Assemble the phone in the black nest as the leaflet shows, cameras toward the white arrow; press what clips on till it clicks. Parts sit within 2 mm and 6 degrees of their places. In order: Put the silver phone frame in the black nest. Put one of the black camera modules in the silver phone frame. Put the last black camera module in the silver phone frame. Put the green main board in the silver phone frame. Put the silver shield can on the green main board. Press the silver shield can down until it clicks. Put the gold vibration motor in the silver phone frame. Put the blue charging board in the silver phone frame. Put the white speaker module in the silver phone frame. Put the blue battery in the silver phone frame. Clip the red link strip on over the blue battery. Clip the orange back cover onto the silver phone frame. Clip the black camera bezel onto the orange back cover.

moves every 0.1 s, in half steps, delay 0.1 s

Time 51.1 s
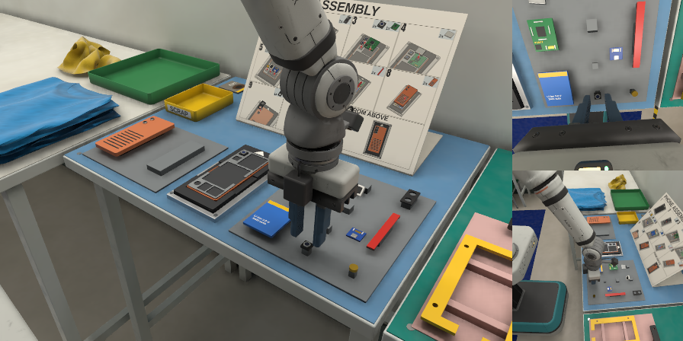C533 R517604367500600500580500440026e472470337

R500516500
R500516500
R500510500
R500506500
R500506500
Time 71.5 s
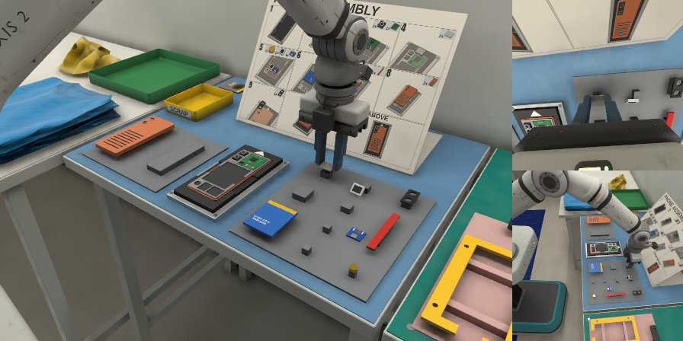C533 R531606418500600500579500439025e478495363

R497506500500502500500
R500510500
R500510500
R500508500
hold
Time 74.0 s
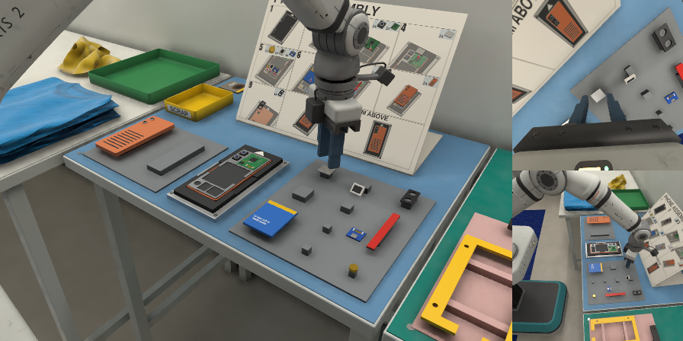C533 R531603418500600500517500401034e477493363

R498498499500576500500
R500500500500574500500
R500500500500572500500
R501500498500562500500
R500500497500552500500
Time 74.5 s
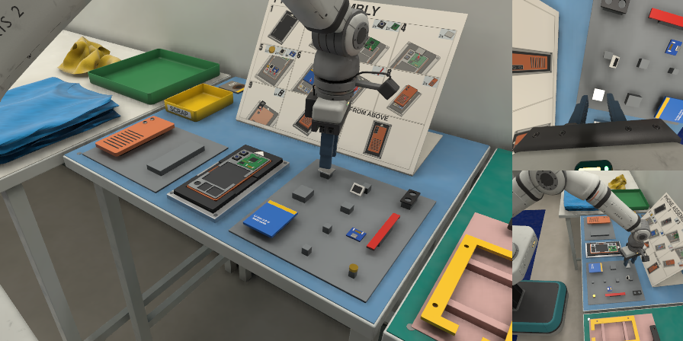C533 R531603418500600501460501408034e477493363

R498504499500538500500
R500506500500526500500
hold
hold
R500498500500500500500
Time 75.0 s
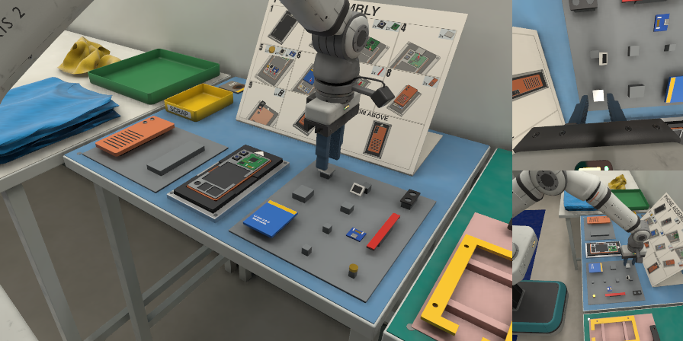C533 R531604418500600501439501421034e478493363

hold
hold
R498500499
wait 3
R500510500
R500518500
R500520500
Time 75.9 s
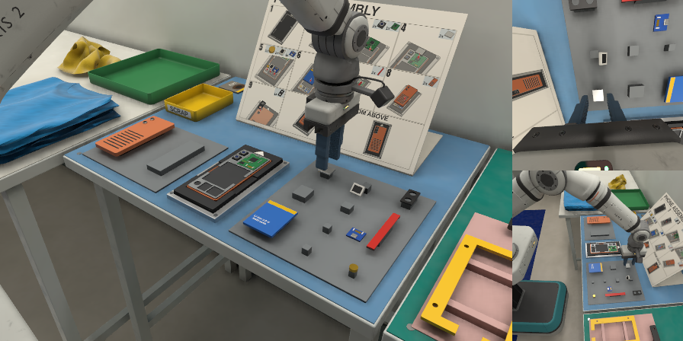C533 R531604418500600501439501421034e478493363

R500512500
R498508499
hold
R500502500
R500500500
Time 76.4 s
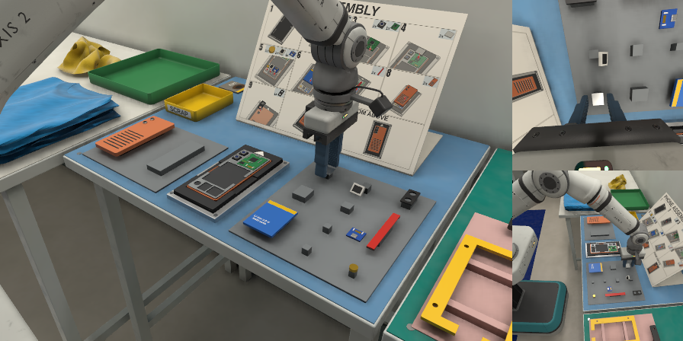C533 R531608418500600501439501421034e478495363

hold
hold
hold
R500500500500500500483
hold
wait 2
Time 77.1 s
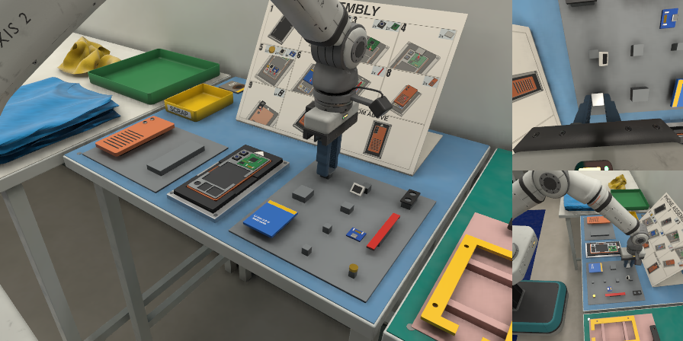C533 R531608418500600501439500421021e478495364

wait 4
R494478500
R482460503
R448452511
R415464519
R393478526
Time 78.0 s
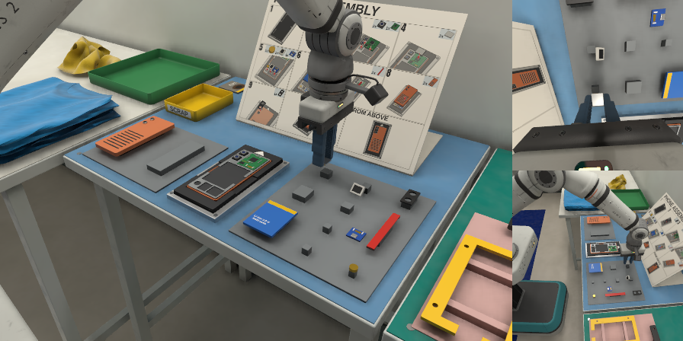C533 R524601419500600501439501421021e472488363

R386492526
R397504525500502503500
R415514519
R444524513
R468526507
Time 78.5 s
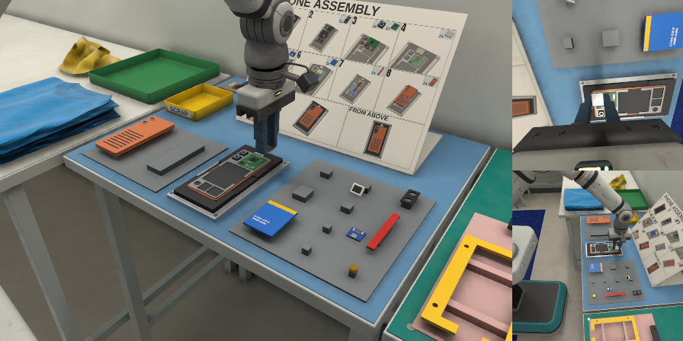C533 R501601425499600501438500421021e462483365

R486518504
hold
hold
hold
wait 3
R500504500500502500500
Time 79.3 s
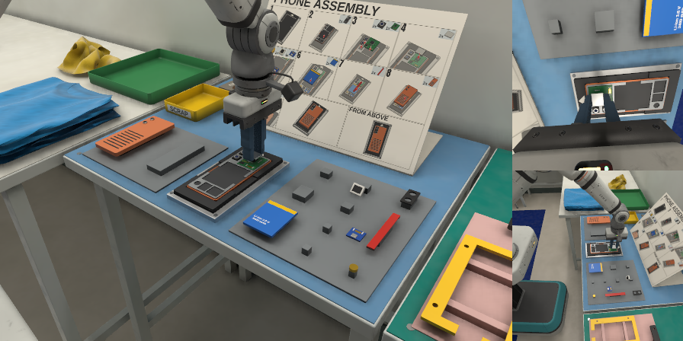C533 R497604426499600501438500421021e460484367

R500508500
R500508500500502500500
R500506500
R500504500
R500504500
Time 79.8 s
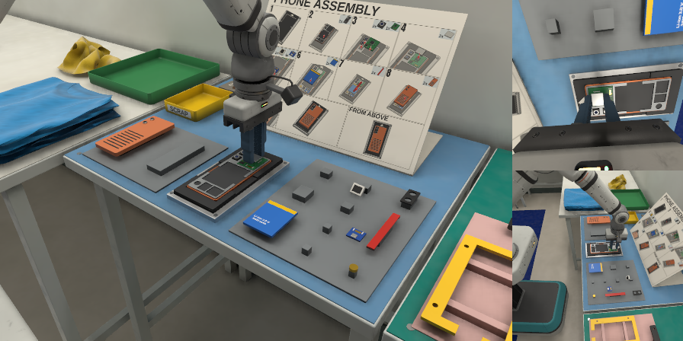C533 R497606426499600501437500422021e461484368

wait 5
R500502500500500500514
R500502500500500500507
hold
hold
R500498500
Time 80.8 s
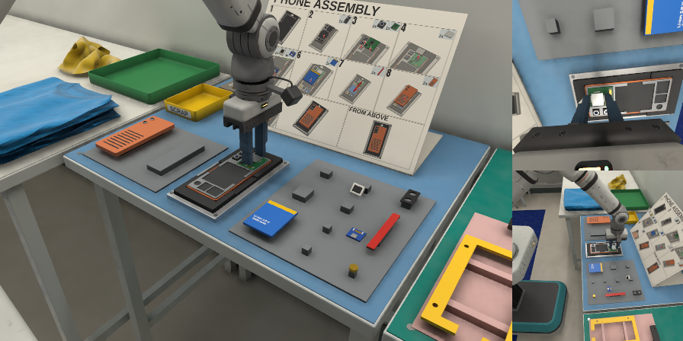C533 R497606426499600501437500422028e461485368

R500492500
R502488501
R503490503
R508494509
R514498517
